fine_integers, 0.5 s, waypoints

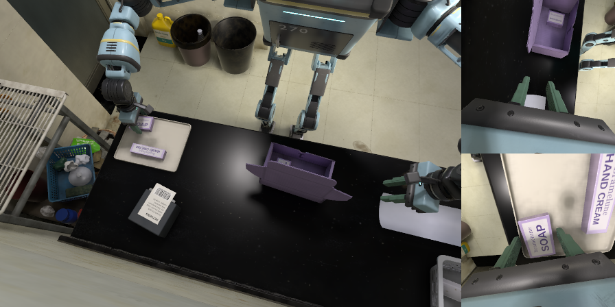R 465 -534 30, 0 0 -100, 99 17 0, 72. L 558 305 200, -3 -42 -91, -100 7 0, 35. Base. Camera 845 -9 941, -35 -16 -92, -28 96 -5
46476,-53433,3025,-20186,-23991,2,7213,55771,30500,20028,19091,-20402,4260,3463,0,0,0

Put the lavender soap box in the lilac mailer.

46461,-53340,2500,-20194,-24015,-30,6912,55724,30539,20037,19091,-20401,4267,3463,-8,4,3
